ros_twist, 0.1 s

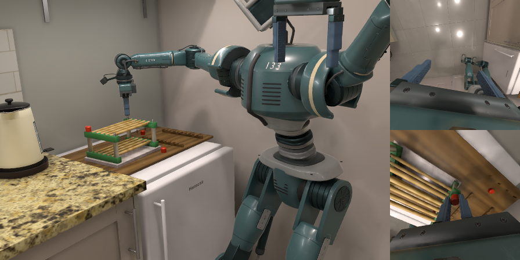R 274 -639 158, 0 0 -100, -38 -92 0, 20. L 389 412 454, 0 0 -100, 0 -100 0, 110. Base. Camera 960 920 535, -53 -81 -27, -83 56 -4

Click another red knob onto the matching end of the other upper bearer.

right_twist: {linear: {x: -0.006, y: -0.001, z: -0.034}, angular: {x: 0.00, y: 0.00, z: 0.00}}
right_gripper: {position: 0.010}
left_twist: {linear: {x: 0.000, y: 0.000, z: 0.000}, angular: {x: 0.00, y: 0.00, z: 0.00}}
left_gripper: {position: 0.110}
cmd_vel: {linear: {x: 0.000, y: 0.000}, angular: {z: 0.00}}
